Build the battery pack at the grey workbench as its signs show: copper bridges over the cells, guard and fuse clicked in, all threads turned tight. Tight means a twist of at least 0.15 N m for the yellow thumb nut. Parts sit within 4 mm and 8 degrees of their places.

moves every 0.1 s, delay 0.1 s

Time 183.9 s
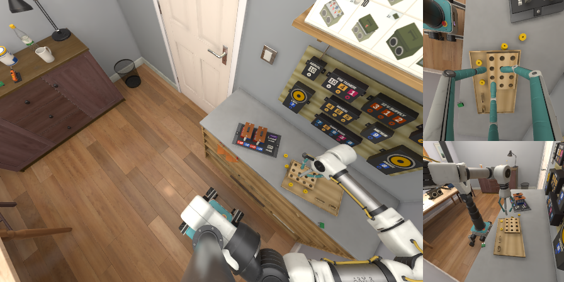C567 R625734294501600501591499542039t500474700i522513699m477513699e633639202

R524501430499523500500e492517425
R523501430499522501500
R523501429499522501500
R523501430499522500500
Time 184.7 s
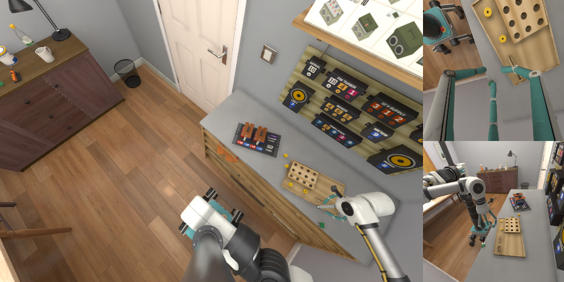C567 R640735250500600500600500493039t500474700i522513699m477513699e621656158

R517532448499519500500
R510546467
R504552484500506499500
R500549495
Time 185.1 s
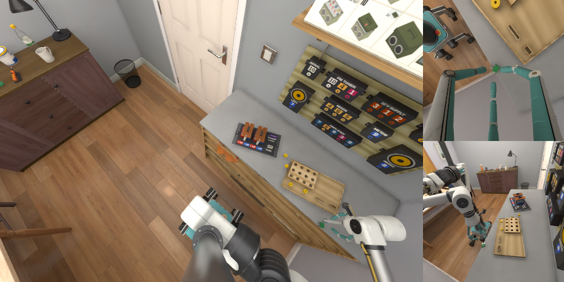C567 R646745236499600500597501475039t500474700i522513699m477513699e615662150

R499536499500501499500
R498521499
hold
hold
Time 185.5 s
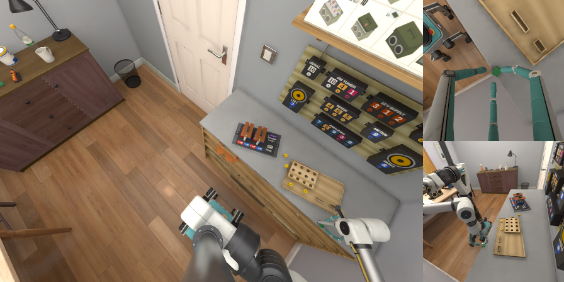C567 R646757235500600500596500473039t500474700i523513699m477513699e616662150

hold
hold
R499506501
R499513502
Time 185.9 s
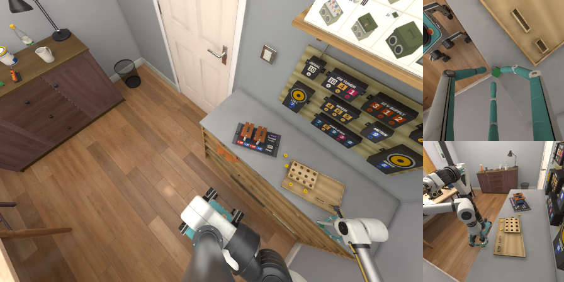C567 R646758235500600500596500473039t500474700i523513699m477513699e616662151

R499517501
R499516501
hold
hold
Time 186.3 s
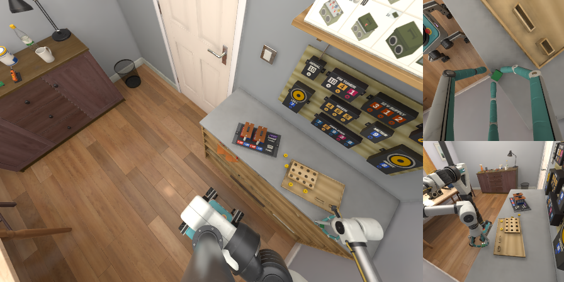C567 R646763235500600500596500473039t500474700i523513699m477513699e617662152

R499501500
Rt500503500i498499500m502499500
Rt500505500i497498501m506497501
Rt500505500m503498501
Rt500505500i496498500m504498500
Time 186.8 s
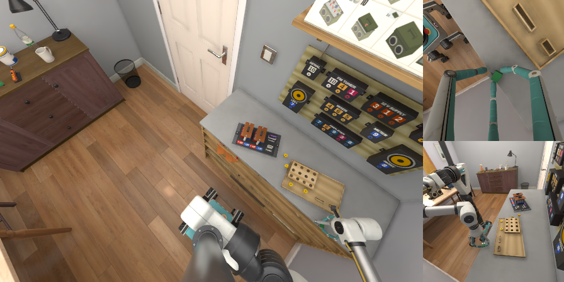C567 R646763235500600500596500473033t500478699i521512699m481511700e617662152

Rt500504500i495497500m504498500
hold
Rt500502499i497498499m504498498
Rt500506498i492496497m509495496
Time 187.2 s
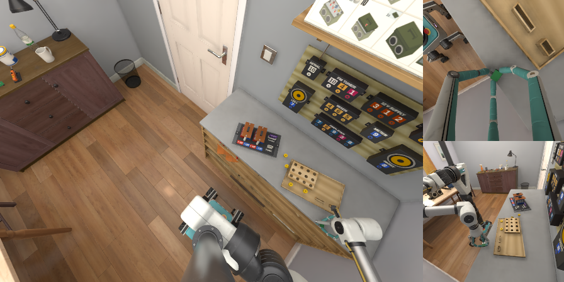C567 R646763235500600500596500473028t500482700i520511700m482510700e617662152

Rt500509497i486493496m514493495
Rt500509497i485493495m514493495
Ri486493496
hold
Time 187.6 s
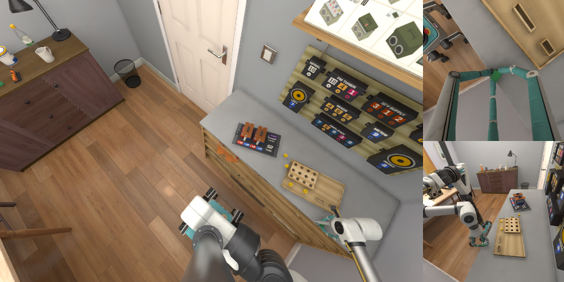C567 R646763235500600500596500473021t500488697i519509699m483508699e617662152

Ri487495496
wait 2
R502495501500499500500
R506490502500496500500
R511489501500485500500
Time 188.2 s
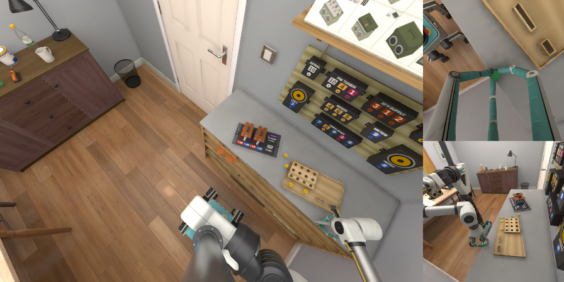C567 R646763235500600500596500474021t500488697i519508699m483508699e617662152

R513490499500471500500
R514494496500461500500
R514496494500456500500
R514498493500454499500
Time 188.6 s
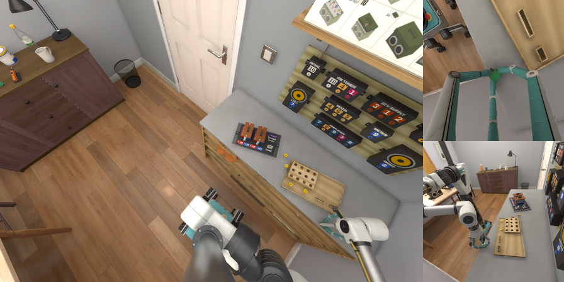C567 R651761235500600500600500503021t500488697i519508699m483508699e618661153

R514498492500453499500
R514498492500453499500
R514498492500453500500
R514498492499453500500
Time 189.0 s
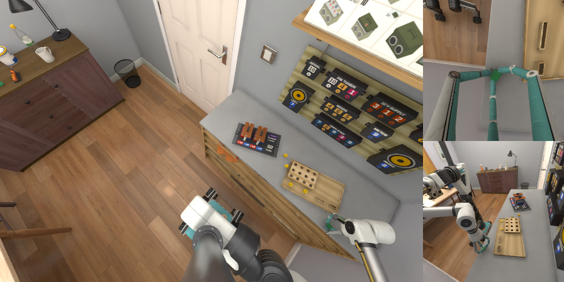C567 R656761232500600500586500551021t500488697i519508699m483508699e617661152

R513498493499453500500
R513498493500452500500i486496496
R513498493500452500500
R514499492500453500500
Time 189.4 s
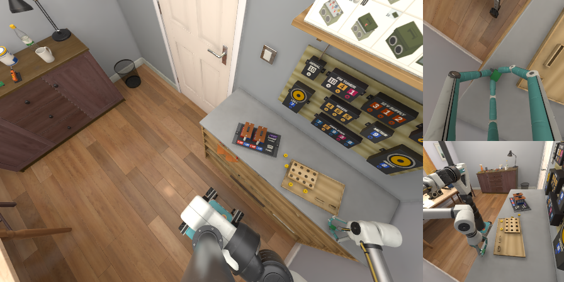C567 R660760230500600500555500583021t500488697i519508699m483508699e617661152

R514501493500455499500
R511505494500463499500
R507509495500473500500t500504499i490497497m510495497
R503507497500484500500t500501500i496499499m504498499
